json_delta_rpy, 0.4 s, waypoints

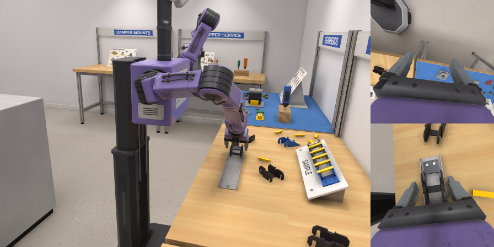R 385 31 46, 2 66 -75, 100 -3 0, 75. L 78 613 305, 0 0 -100, 0 100 0, 94. Base. Camera 425 -1237 537, -21 93 -30, 97 22 2

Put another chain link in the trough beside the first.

{"right": {"position": {"x": 16.5, "y": 76.9, "z": 43.4}, "rotation": {"roll": -0.5, "pitch": 0.0, "yaw": -10.0}}, "left": {"position": {"x": -0.3, "y": -0.1, "z": 0.0}}, "base": {"forward": 0.0, "left": 0.0, "turn_left": -0.1}}
